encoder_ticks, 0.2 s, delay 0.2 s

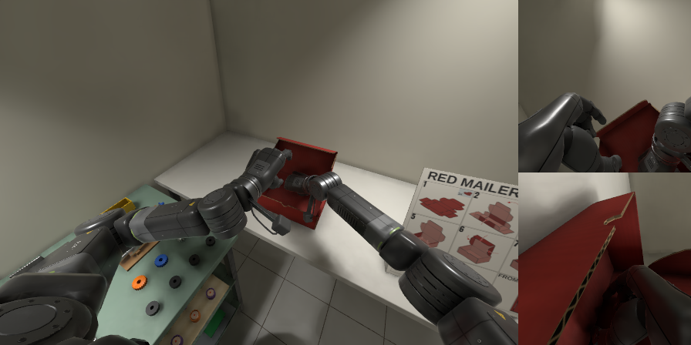R joints 67 -1 -73 50 56 -35 -45, 649 106 835, 60 -6 -80, 12 99 1, 27, tips 12 17 124, 14 75 124, 6 43 73, -9 40 65, -21 40 58. L joints 45 46 -51 139 -9 -70 65, 479 126 1069, 76 -14 -64, -63 11 -77, 33, tips 15 -14 124, 15 -80 125, 7 -43 74, -10 -40 66, -22 -38 59. Torso joints 291. Base. Head 22 38. Camera 90 34 1391, 71 30 -64, 38 -93 -1
2806,2038,1214,2614,2680,1651,1533,27,12,17,124,14,75,124,6,43,73,-9,40,65,-21,40,58,2555,2575,1465,3633,1945,1248,2783,33,15,-14,124,15,-80,125,7,-43,74,-10,-40,66,-22,-38,59,291,0,0,2048,2300,2479

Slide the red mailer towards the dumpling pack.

2894,1981,1118,2475,2882,1682,1447,27,15,18,124,15,75,125,6,43,72,-10,40,65,-21,40,58,2587,2663,1497,3637,2084,1298,2764,33,15,-13,124,15,-81,125,7,-43,74,-10,-40,65,-21,-39,59,290,0,0,2048,2300,2478
